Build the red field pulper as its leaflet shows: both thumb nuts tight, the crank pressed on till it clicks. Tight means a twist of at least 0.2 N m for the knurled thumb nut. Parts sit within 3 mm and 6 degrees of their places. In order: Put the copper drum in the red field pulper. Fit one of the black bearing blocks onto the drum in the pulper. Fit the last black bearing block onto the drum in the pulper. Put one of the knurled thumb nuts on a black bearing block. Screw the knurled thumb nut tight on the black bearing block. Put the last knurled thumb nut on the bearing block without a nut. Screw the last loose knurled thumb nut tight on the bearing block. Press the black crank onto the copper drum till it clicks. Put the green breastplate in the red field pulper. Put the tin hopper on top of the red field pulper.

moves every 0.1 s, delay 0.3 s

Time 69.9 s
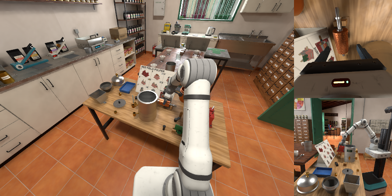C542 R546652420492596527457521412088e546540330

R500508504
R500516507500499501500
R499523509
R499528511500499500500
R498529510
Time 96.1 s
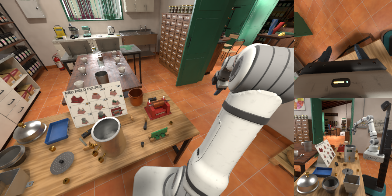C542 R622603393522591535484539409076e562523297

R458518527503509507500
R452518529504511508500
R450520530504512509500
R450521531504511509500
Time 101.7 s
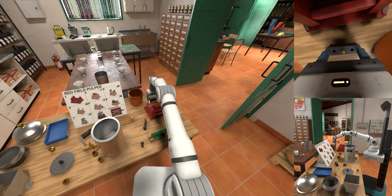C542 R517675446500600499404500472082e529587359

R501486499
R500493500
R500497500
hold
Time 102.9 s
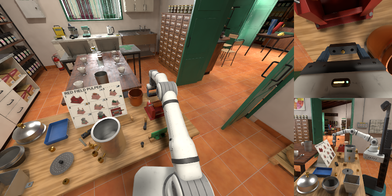C542 R518659445500600499404500474082e529578356

R494472455500544500500
R493475451500547500500
R492476451499548501500
R493479454499547501500
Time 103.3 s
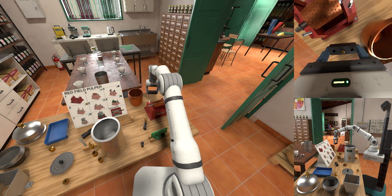C542 R516644435500600501401500511082e529560346

R494484458499543501500
R495494467500533500500
R497503477500523500500
R499511488499513500500
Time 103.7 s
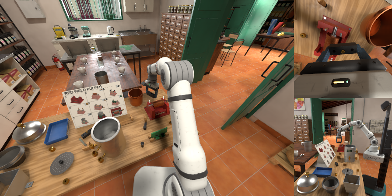C542 R513635415499600501431498572082e529541330

R500514495499506500500
R500512498
R500507499
R500502499
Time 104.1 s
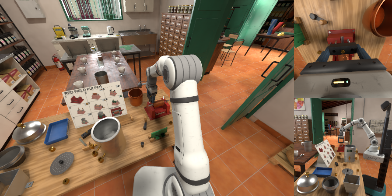C542 R511636405499600501462498592082e529535323

R500500500
hold
hold
hold
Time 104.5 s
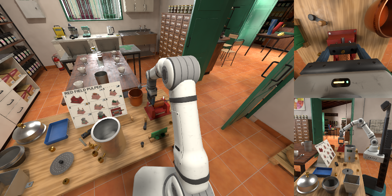C542 R511640404499600501463499593082e529536324

R500499500
R500500500
R500502500
R500504500
R500505500
R500505500
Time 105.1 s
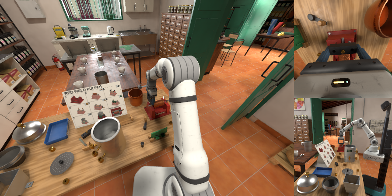C542 R511640404499600501463499593082e529536324

R500505499
R500505500
R500504500
hold
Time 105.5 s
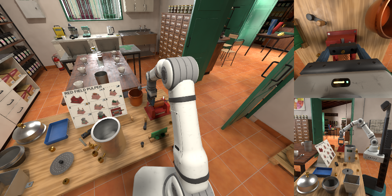C542 R511642404499600501463499593082e528537325

R500499500
hold
hold
R500498500501500501500
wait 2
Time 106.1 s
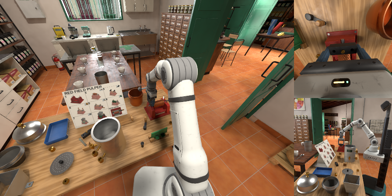C542 R511644404499600501463499593082e528538326

R500501500
R500504500
R500509500
R500511500
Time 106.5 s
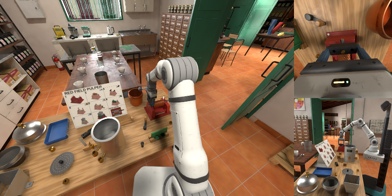C542 R511644404498600501463498593082e528538326

R500512500
R500510500
R500507500
R500503500
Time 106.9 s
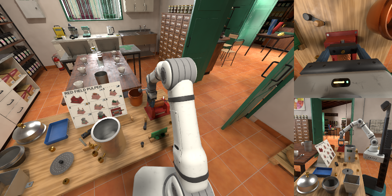C542 R511647404498600501463498593082e528539327

hold
hold
R500501500500500500524
hold
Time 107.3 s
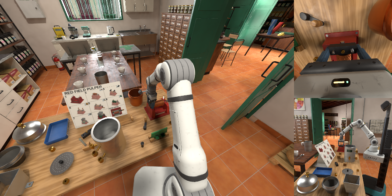C542 R511651405498600501463498593082e528540329

hold
hold
hold
hold
R500497500
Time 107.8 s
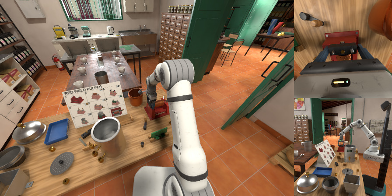C542 R511652404499600501463499593097e528540329

R500491500
R497484499501497500500
R493479499501492501500
R484478498502484501500
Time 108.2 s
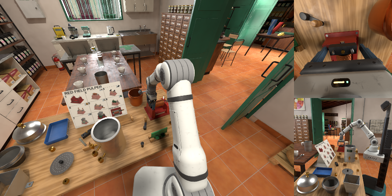C542 R511651404498600501463498593106e528540329

R472480499504474502500
R461485498507464502500
R453491498509455502500
R449495497510451501500
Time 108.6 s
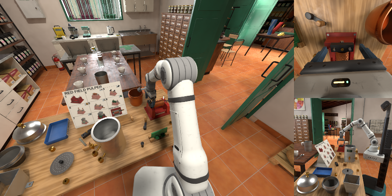C542 R508643404497600503452496588106e527537325

R447497497511450500500
R447497497512450498500
R447496497514450497500
R447496497515450496500
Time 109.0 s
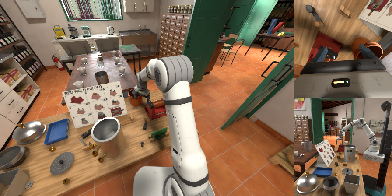C542 R489639403491599511410487542106e521535320

R447496497515451495500
R447496498516452494500
R447496498517452493500
R449496495518452491500
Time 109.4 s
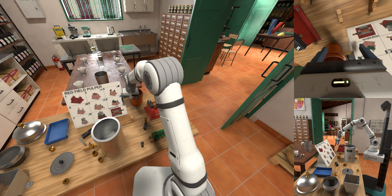C542 R466637402484596521405491469106e513536318

R452498491517452489500
R456500485515453487500
R461502478513453485500
R467505471511453484500
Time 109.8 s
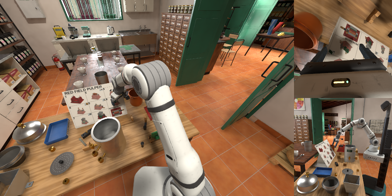C542 R444636401476592530449515415106e505538316

R471506466509452483500
R472507464508452483500
R472507463507452483500
R473508463507452484500
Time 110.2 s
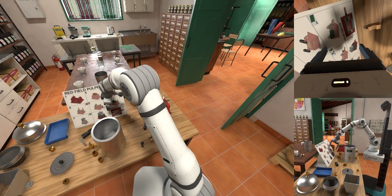C542 R427637392475592531520536409106e497540313

R473508463506451485500
R473508463505450486500
R472507464505450487500
R473508464504451487500
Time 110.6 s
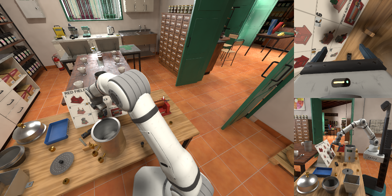C542 R415640377479594525581531451106e490542308

R473508464504451488500
R475511468503455490500
R479515474501462493500
R484519483500473495500
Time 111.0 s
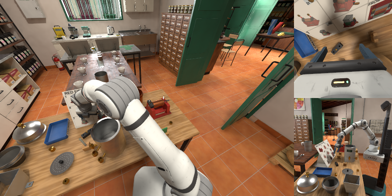C542 R403643361483597518597513521106e482545304

R489521491500484497500
R494519496500493499500
R497513499
R499507501
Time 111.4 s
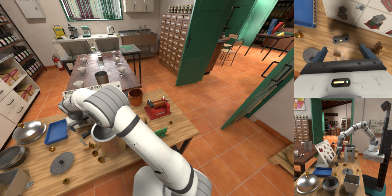C542 R394650350487598512572501570106e475551301

R500503501
hold
hold
hold
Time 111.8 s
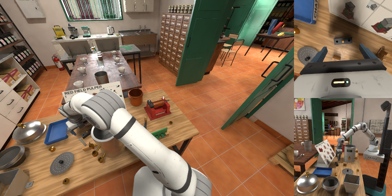C542 R392656349487598511567500574106e472555302

hold
R500504500501499500500
R499509500
R498517501
R498524502
R497529503
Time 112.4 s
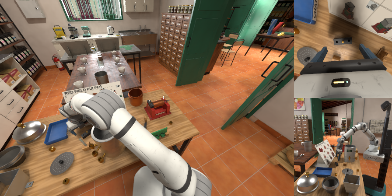C542 R392657349487598512567500574106e472555302

R497530503500499500500
R497526502
R498520502
R499513501
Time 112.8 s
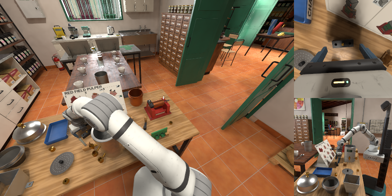C542 R391666350487598512567500575106e468560304

R499507501
hold
hold
R500500500
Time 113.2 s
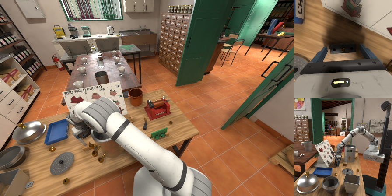C542 R390675351487598512566500575106e465566306

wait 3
R500499500500500500460
R500500500500500500460
R500500500500500500460
R500500500500500500460
R500499500500500500460
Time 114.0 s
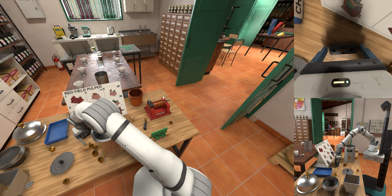C542 R390676351487598512566500575106e465566306

R500499500500500500460
R500499500500500500490
R500499500500500500490
R500496500500500500490
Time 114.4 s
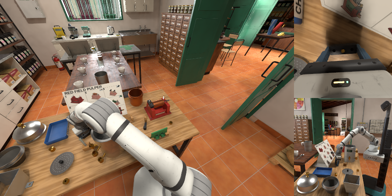C542 R390676351487598512566500575082e465566306

R500491500
R500482500
R500474500
R500472500
R500477500
R501486499
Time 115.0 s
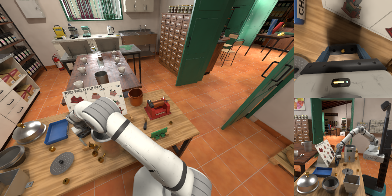C542 R390673351487598512566500575082e466565305

R500493500
hold
R500499500
hold
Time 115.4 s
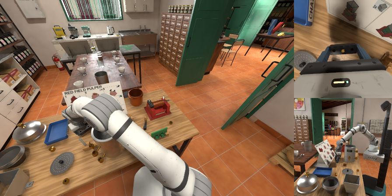C542 R390664351487598512566500575082e468560304

R503497501500501500500
R508493504500504501500
R517486510501507502500
R527478516501511503500
